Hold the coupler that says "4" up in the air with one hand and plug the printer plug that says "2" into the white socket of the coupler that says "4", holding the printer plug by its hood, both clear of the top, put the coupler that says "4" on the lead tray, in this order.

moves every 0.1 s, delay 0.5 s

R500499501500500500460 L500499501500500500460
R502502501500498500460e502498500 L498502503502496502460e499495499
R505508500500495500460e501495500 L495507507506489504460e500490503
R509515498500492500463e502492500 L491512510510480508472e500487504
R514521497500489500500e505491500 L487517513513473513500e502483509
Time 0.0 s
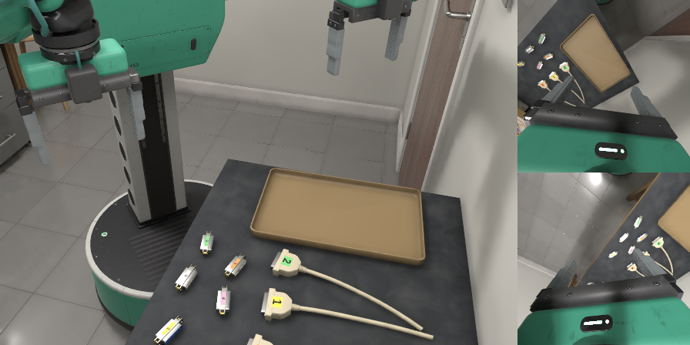C537 R448590373499600500586501550110e367573396 L543582422500600500587500549110e575565502

R516524497500487500500e507492500 L485520514513469516500e505484514
R516524497499487499500e510498499 L485520513512467518500e509499515
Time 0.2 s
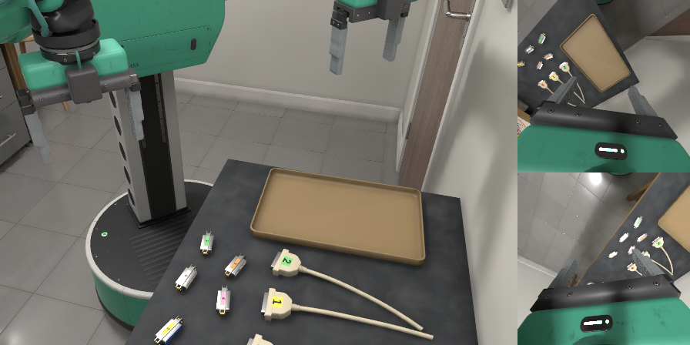C537 R449591373499600500586500551095e367573396 L543582422499600501587500550089e575565502

R516524496499487499500e512507498 L484519512510467520500e513516517
R516525496500487500500 L484519510507468521500
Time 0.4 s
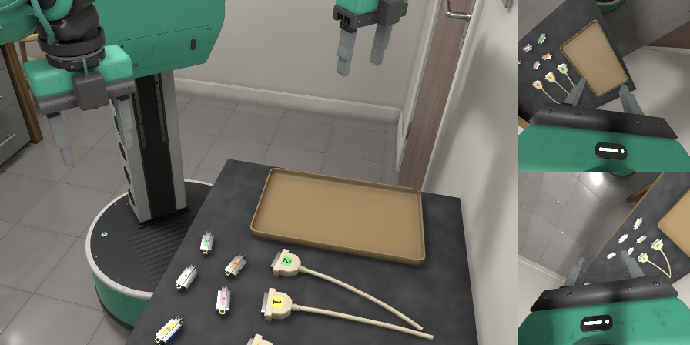C537 R450593373499600500584500555056e367572396 L541584424495600506581500559053e575563502

R516525497500487500500 L484519509505468522500
R516524497499487499500 L485518508502468522500
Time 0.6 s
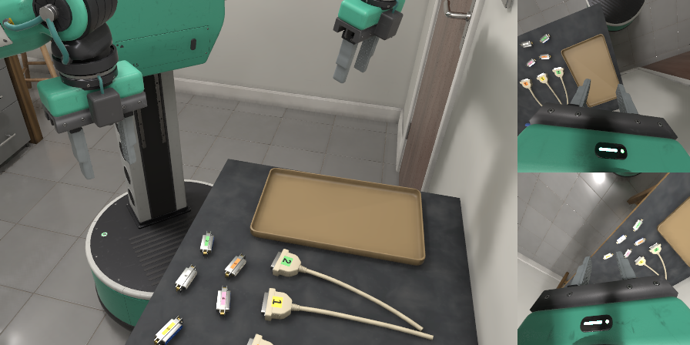C537 R453599371499600501578501562048e367570396 L538588427482597515565500576050e575559505

R515525496499487499500 L485518507499467522500
R515525496500487500500 L486517505496467522500e516530551
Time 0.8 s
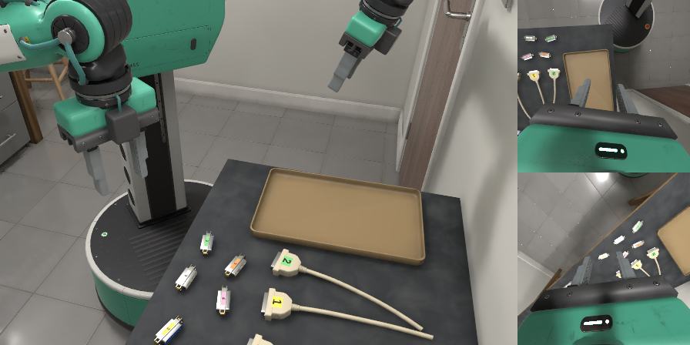C537 R457604370499600500571500570048e369569396 L535593429465592516544500590050e577558508

R515525497500487500500 L487516504493468522500e512526554
R515525496499486500500e517511500 L489517504491468521500e508526555
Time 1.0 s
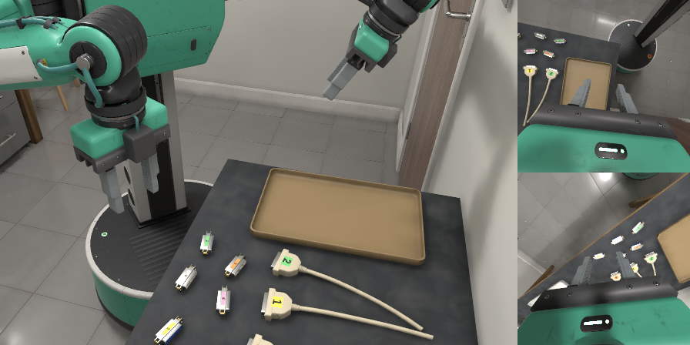C537 R461610369499600500564500577048e372572395 L531597431448585510520500598050e581563514

R515526496499486499500e518510500 L490517504488467519500
R515524496500487499500 L491516503486467517500
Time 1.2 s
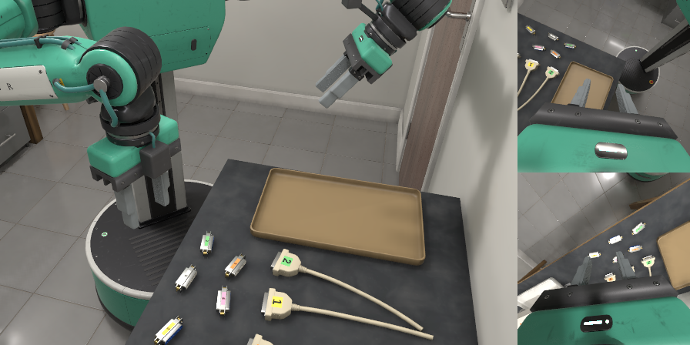C537 R464616368500600500556500583048e375574395 L528602433434575497495500600050e586570522

R512524496500488500500 L493516503485469515500
R511522496499489500500 L495514500485472511500
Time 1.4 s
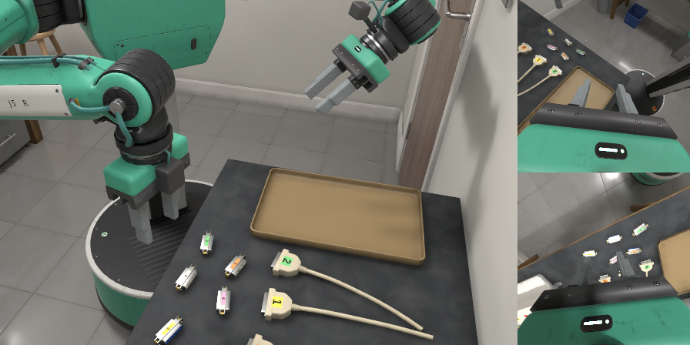C537 R468622367499600500547500588048e378577395 L525605433426563477471500596050e590577534

R510521497500490499500 L494512498484474510500e501496500
R510521497500490499500e514515502 L494509493483475508500e501502482
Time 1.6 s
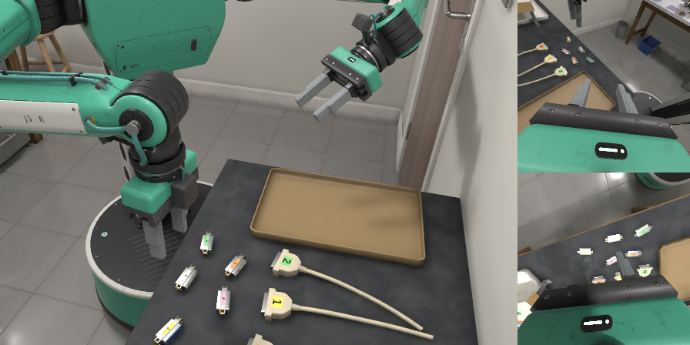C537 R471628366499600500537500593048e381579395 L523610434425549455448500585050e592582546

R509519497499490500500 L497510488485476506500
R508516498500492500500 L498510484490483504500
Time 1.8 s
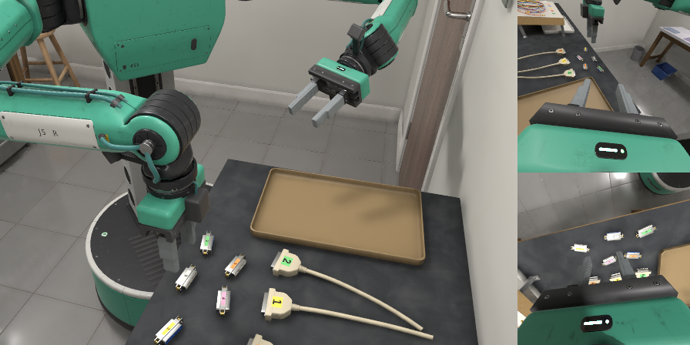C537 R475633365500600500527500596048e385581395 L521614435434534433428500570050e592586556

R506510499500494500500 L496509483496492501500
R502505500 L496504489
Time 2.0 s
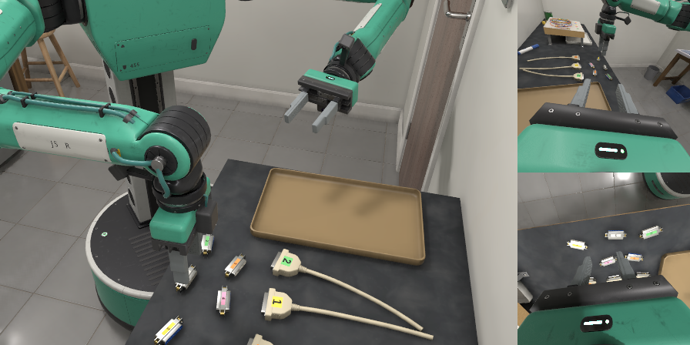C537 R477638364500600500519500598048e388584395 L521617434448520417416500553050e592587561

L498500497499500500500
hold
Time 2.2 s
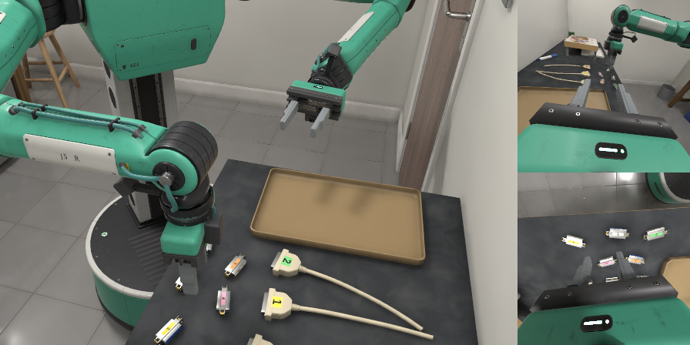C537 R479643364500600500511500599048e390587395 L520619432463507407407500537050e592587558

hold
hold
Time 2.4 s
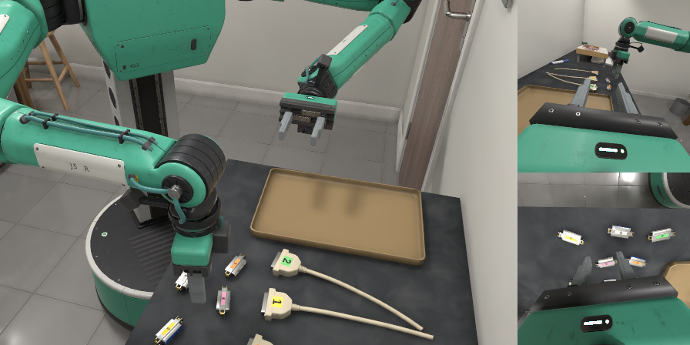C537 R481647363500600501506499600048e393589395 L519622429473500404404500527050e591592551

hold
L499498500
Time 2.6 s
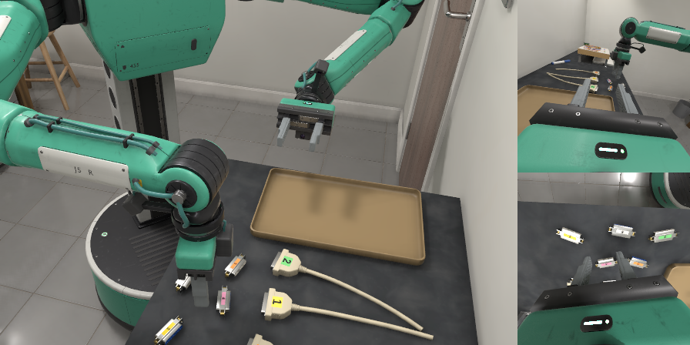C537 R482648363500600500504500600048e394590396 L519623427474500403403500526050e591593547

R499498501
L498498501
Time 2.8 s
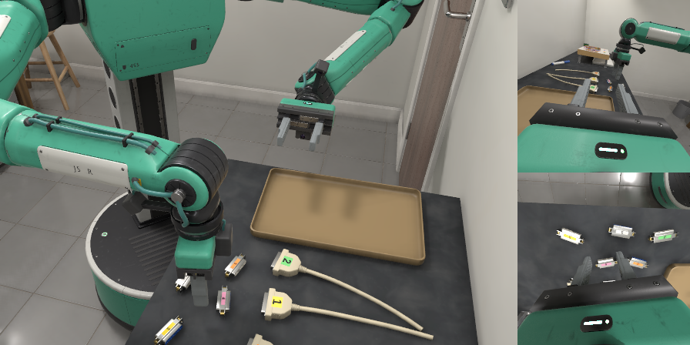C537 R482647363500600500504500600048e394590396 L519623427474500403403500526050e591594547

hold
hold
hold
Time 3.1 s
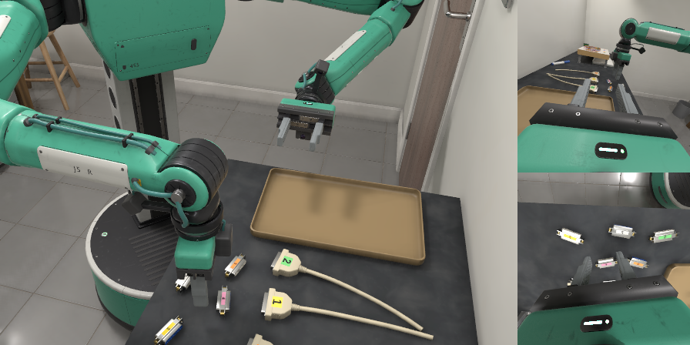C537 R482648363500600500504500600048e394590396 L519623427474500403403500526050e591594547

R500503501500499499500
R501507501
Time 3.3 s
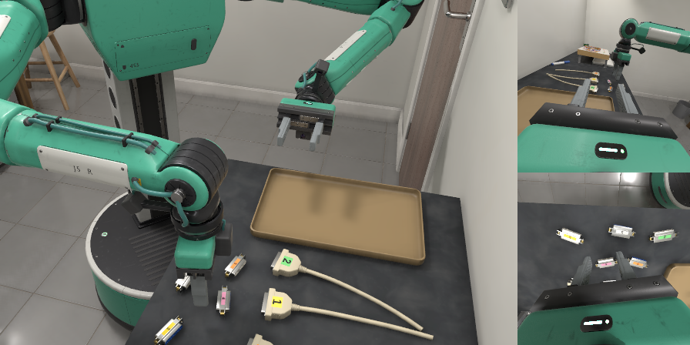C537 R482647363500600500504500600048e394590396 L519622427474500403403500526050e591594547

R502510500500499500500
R503510500
R503510501499499500500
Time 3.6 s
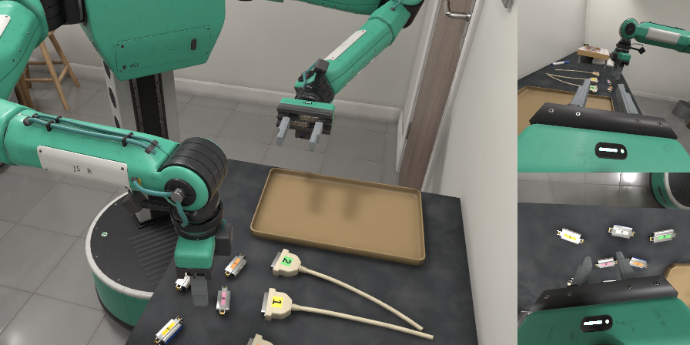C537 R482647363500600500504500600048e394590396 L519622427474500403403500526050e591593547

R502509501
R503507500500499500500
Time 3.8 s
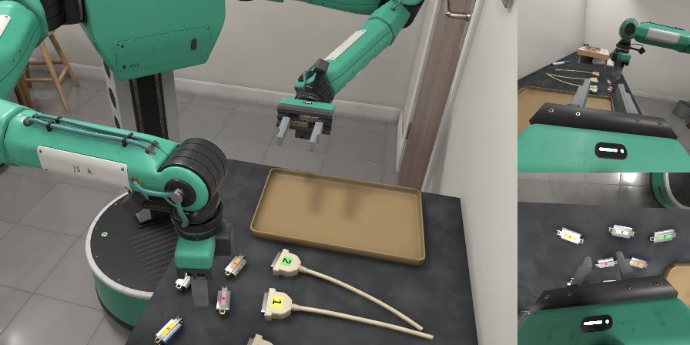C537 R482648363500600500503500600048e394590396 L519622427474500403403500526050e591593547

R505504500
R504503501
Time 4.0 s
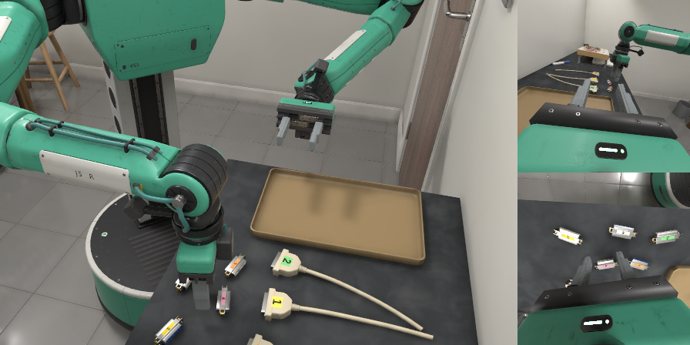C537 R482650363500600500503500600048e395591396 L519622427474500403403500526050e591593547

R501502501
L499499500
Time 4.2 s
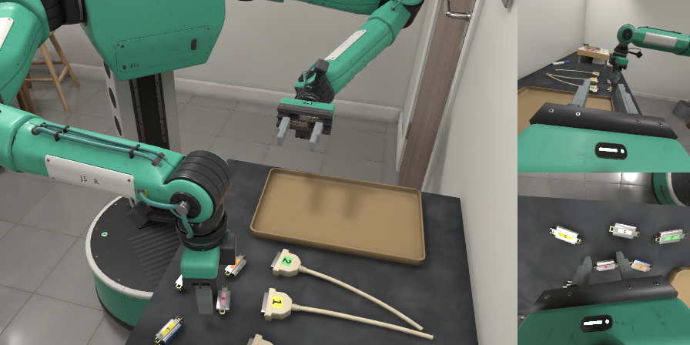C537 R483653363500600500502500600048e396592396 L519622427474500403403500526050e591593547

hold
hold
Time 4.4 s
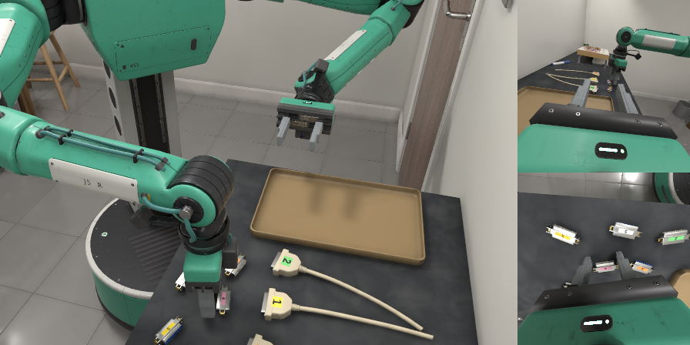C537 R484655363500600500501500600048e397593396 L519622427474500403403500526050e591593547

hold
R499499501500500500460
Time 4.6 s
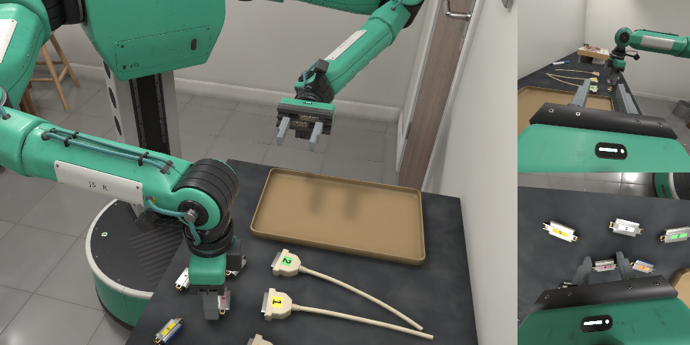C537 R485656363500600500501500600048e398594397 L519622427474500403403500526050e591593547

R499499501500500500460
R499499500500500500463
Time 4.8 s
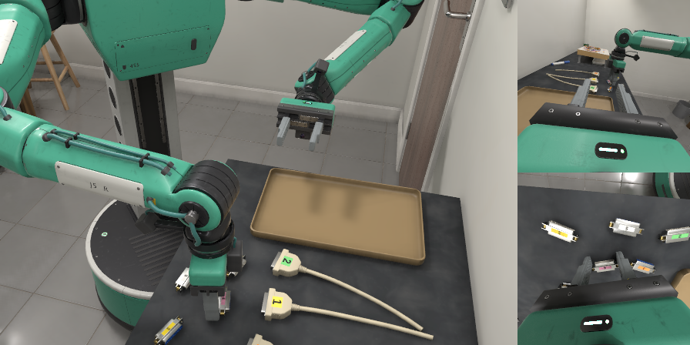C537 R485656363500600500501500600048e398594397 L519622427474500403403500526050e591593547

hold
R501493503
R503481507500498500500
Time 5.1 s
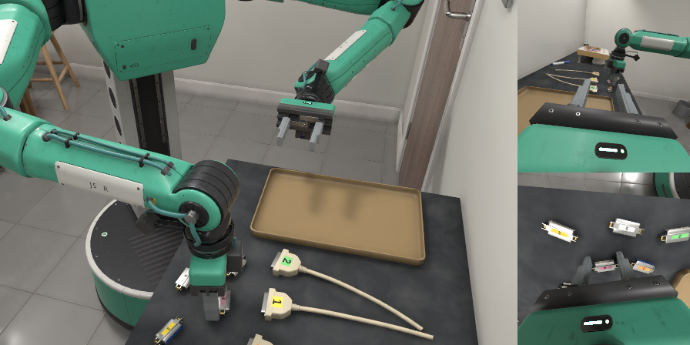C537 R485656363500600500501500600048e398594397 L519622427474500403403500526050e591593547

R506467513500489500500
R509455520500475500500e504477499
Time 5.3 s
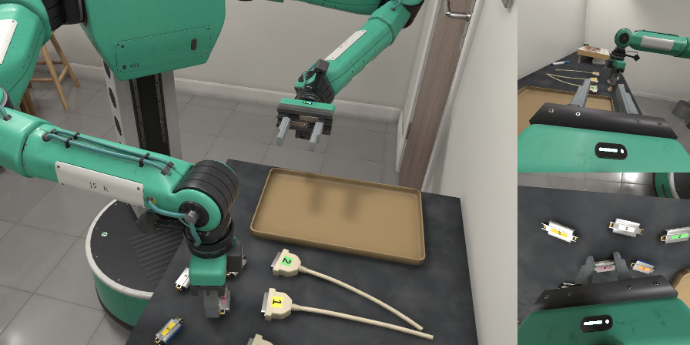C537 R485656363500600500501500600037e398594397 L519622427474500403403500526050e591593547

R514452528500466500500
R520461536500465500500
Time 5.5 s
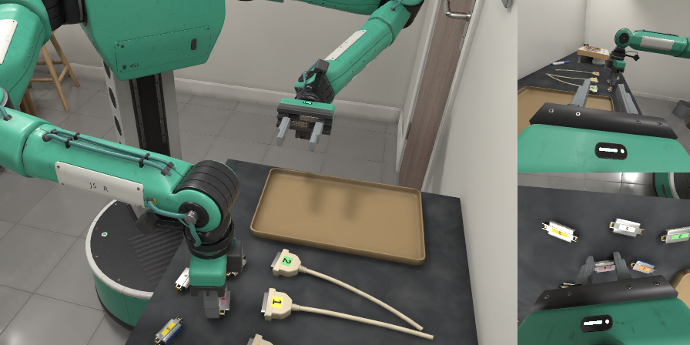C537 R485656363500600500501500600037e398594397 L519622426474500403403500526050e591593547

R526472543500464500500
R528481547500464500500
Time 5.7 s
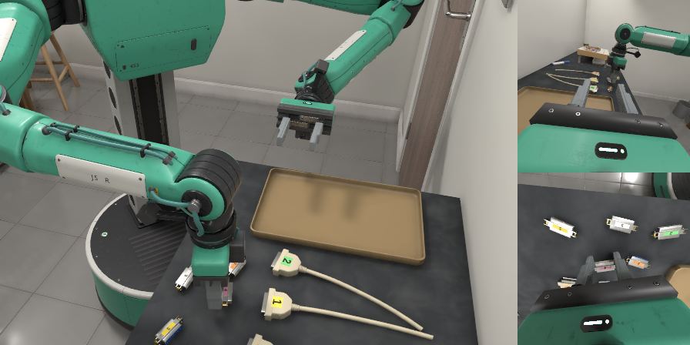C537 R487650365500600500498500600037e398592396 L519622426474500403403500526050e591594547

R529485549500465500500e528492507
R529486550500465500500e531490508
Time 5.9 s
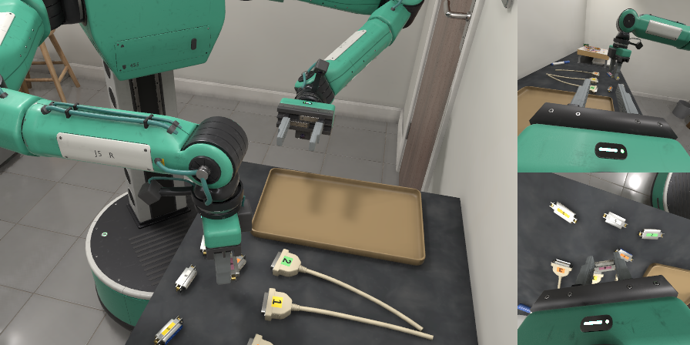C537 R489640369500600500475500597037e399587396 L519622426474500403403500526050e591593547

R527487549500467500500
R523490545500473500500
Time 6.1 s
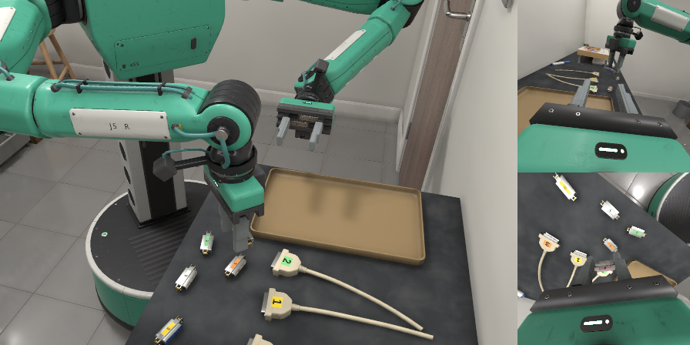C537 R495632378500600500449500586037e402583396 L519622427474500403403500526050e591593547

R517493538500482499500
R510497530500492499500
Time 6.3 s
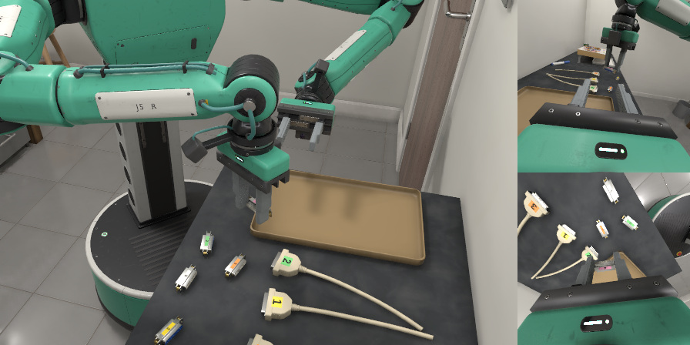C537 R501629389500600500428500569037e407582397 L519622426474500403403500526050e591593547

R504499519
R500500508
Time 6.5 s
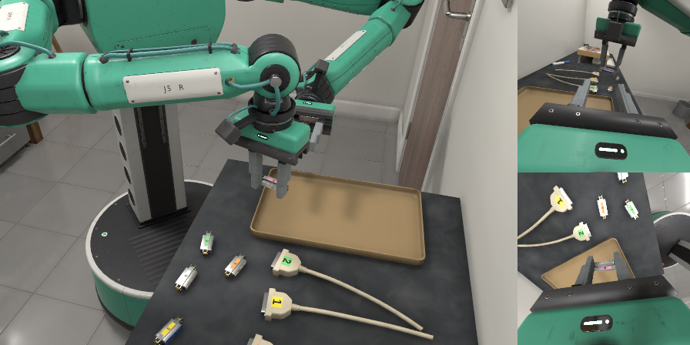C537 R508626400500600500412500547037e413579399 L519622427474500403403500526050e591594547

hold
hold
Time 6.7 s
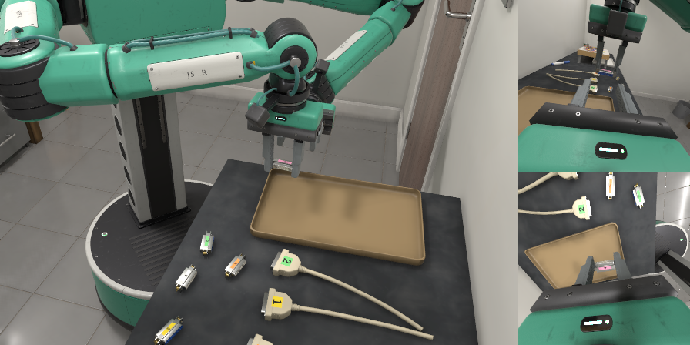C537 R514624409500600499404500530037e419578401 L519622427474499403403500526050e591594547

hold
hold
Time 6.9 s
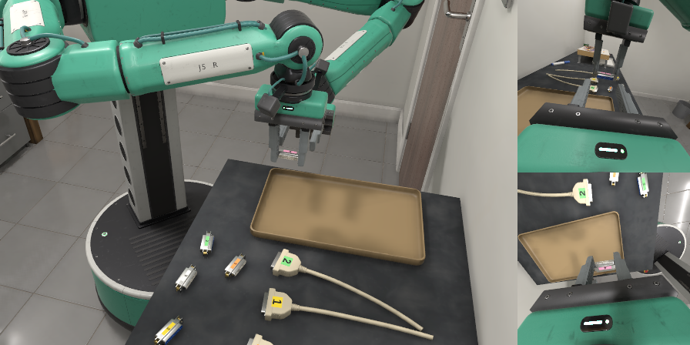C537 R516624415500600499403501526037e423578402 L519622427474499403403500526050e591594547

hold
L498499501
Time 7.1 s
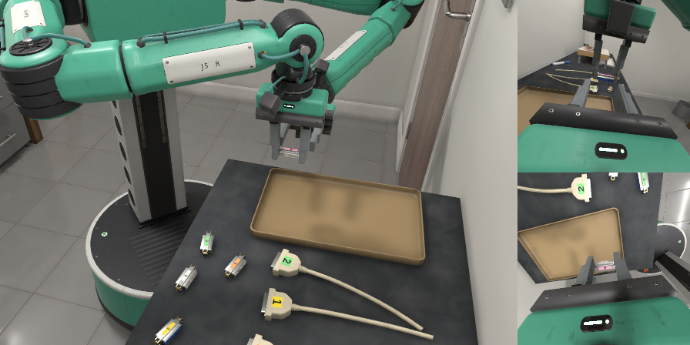C537 R516624416500600499403500526037e423578403 L519622427474500403403500526050e591594547

hold
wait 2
L497499496500500500496
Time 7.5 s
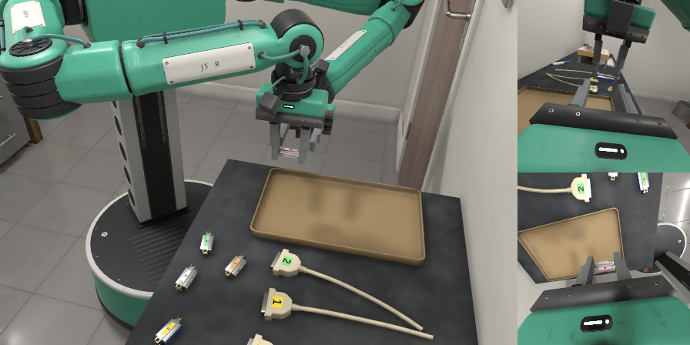C537 R516624416500600500403500526037e423578403 L519622427474500403403500526050e591594547

L495499491
L494499488
L494499487500500499500
L494499489
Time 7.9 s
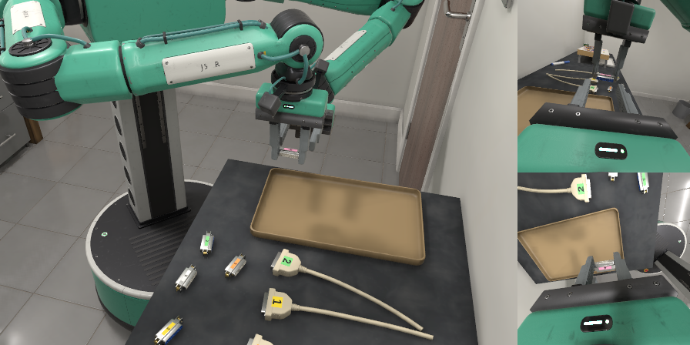C537 R516624416500600499403500526037e423578403 L519622427474500403403500526050e591594547

L496499490
L496499492
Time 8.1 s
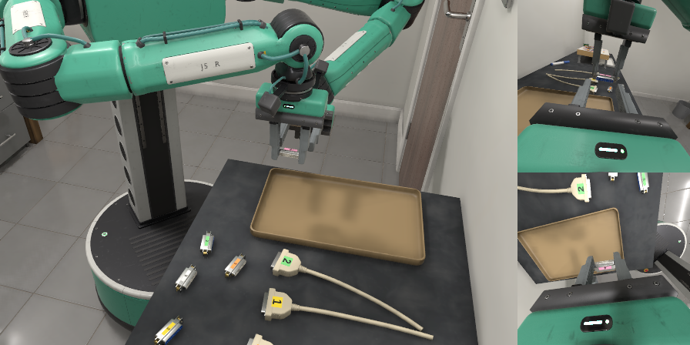C537 R516624416500600499403500526037e423578403 L518622425474499403403500526046e591594546

L497499495
R499499503501500500500 Le499498494
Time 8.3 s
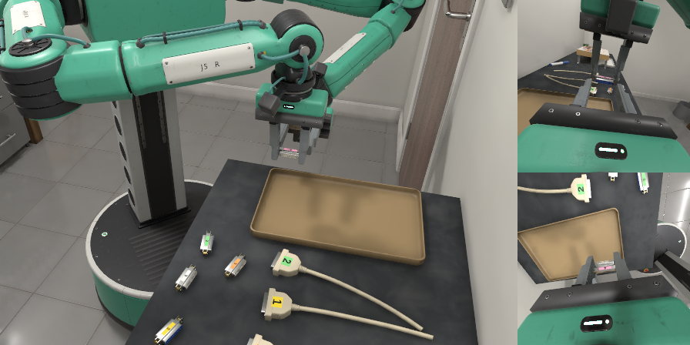C537 R516624415500600499403500526037e423578403 L517622423474500403403500526046e590594543

hold
hold
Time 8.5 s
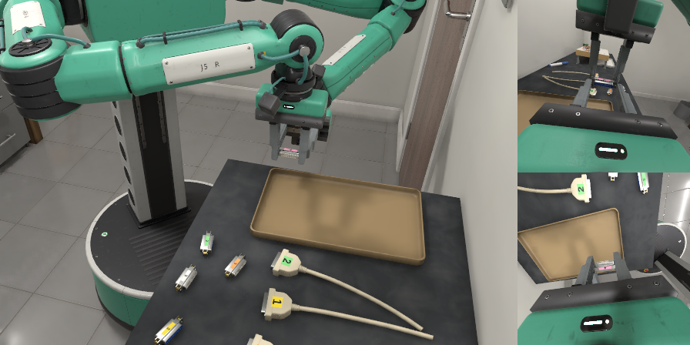C537 R516624415500600499403500526037e423578403 L516622420474500403403501526046e590594540

R500499503
L498499498500500500460
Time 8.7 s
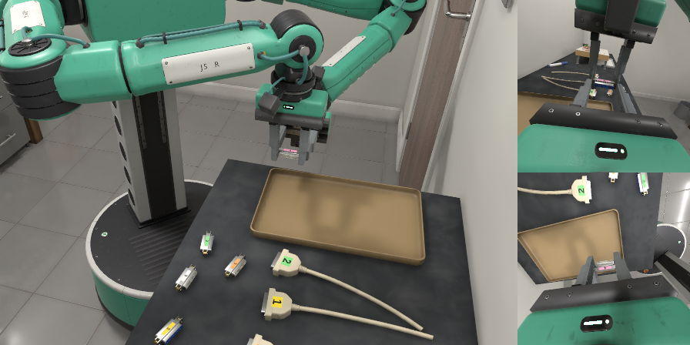C537 R516624415500600499403500526037e423578402 L516622419474500404404501526046e589594538

L498499498500500500460
L497499498500500499462
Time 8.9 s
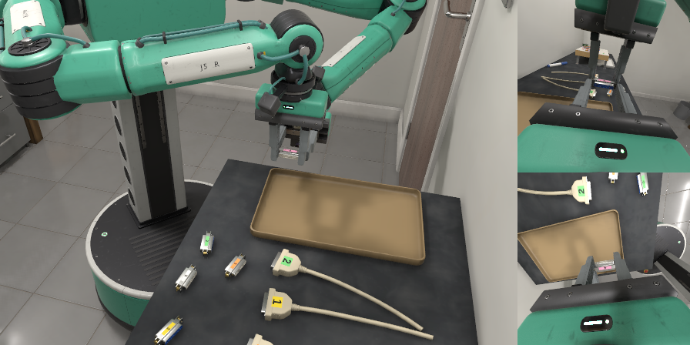C537 R515624415500600499403500526037e423578402 L516622419474500404404500526046e589594538

hold
hold
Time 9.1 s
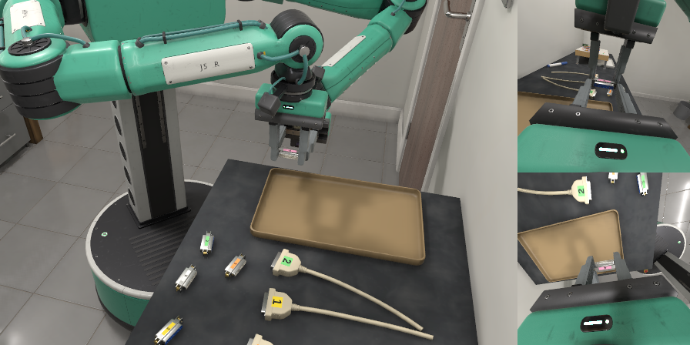C537 R515624415500600499403500526037e423578402 L516622419474500404404500526046e589594538

hold
R500499504501500500511
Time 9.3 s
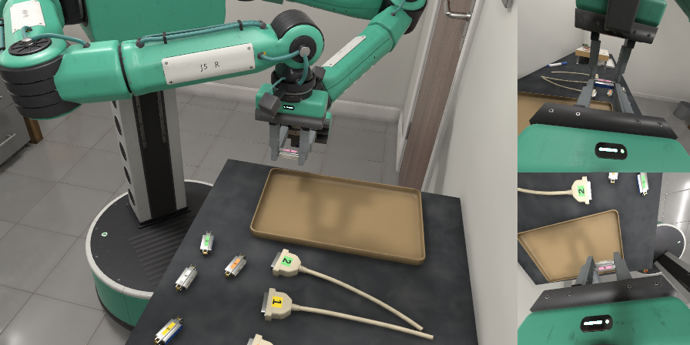C537 R516624415500600499403500526037e423578402 L516622419474499404404500526038e589594538

hold
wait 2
R497498497 L499499498
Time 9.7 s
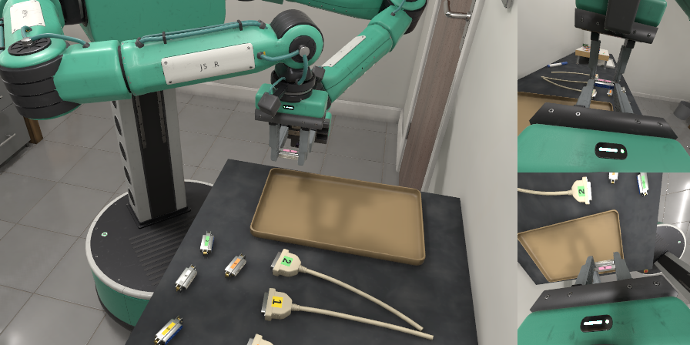C537 R515624415500600499403500526037e423578402 L516622418474500404404500526037e589594538

R494497485
R494500470500495500500 L498499499500500500500
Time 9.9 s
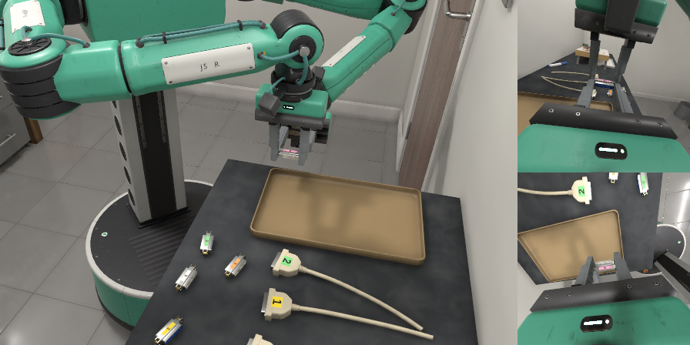C537 R516624415500600499403500526046e423578402 L515622419473500404404501527037e589594538

R498507462500486500500
R502512462500476500500e501504501 L499499501
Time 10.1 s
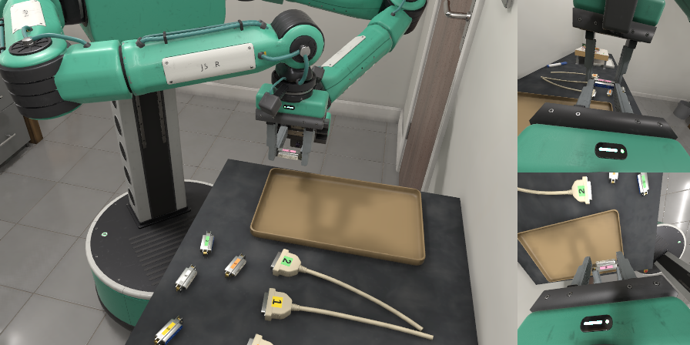C537 R516624415500600499403500526048e423578403 L515622419473500404404501527037e589594538

R503513467500468499500e504502501
R503514472500464499500
